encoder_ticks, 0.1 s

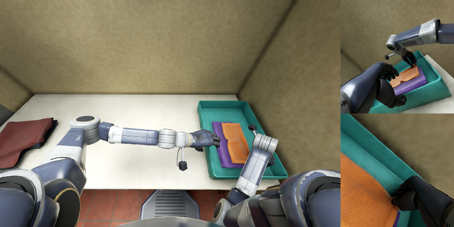R joints 82 1 -45 106 -22 -89 49, 309 -454 46, -1 13 -99, 2 -99 -13, 0, tips 17 38 125, 22 53 126, 3 51 127, -12 47 122, -27 49 109. L joints 18 61 -107 103 30 -19 31, 321 -185 161, 8 -47 -88, -13 87 -48, 58, tips 15 -10 124, 21 -83 125, 4 -83 125, -13 -84 122, -28 -85 109. Torso joints 640. Base. Head 0 52. Camera 108 -1 694, 62 0 -79, 0 -100 0
2976,2061,1533,3258,1794,1038,2608,0,17,38,125,22,53,126,3,51,127,-12,47,122,-27,49,109,2258,2741,836,3218,2385,1829,2396,58,15,-10,124,21,-83,125,4,-83,125,-13,-84,122,-28,-85,109,640,0,0,2048,2049,2636

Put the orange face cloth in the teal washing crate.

2981,2057,1538,3261,1802,1049,2590,0,21,80,102,18,28,114,5,36,119,-12,47,122,-28,50,109,2258,2741,836,3219,2385,1829,2396,58,15,-10,124,21,-83,125,4,-83,125,-13,-84,122,-27,-85,109,640,0,0,2048,2049,2636
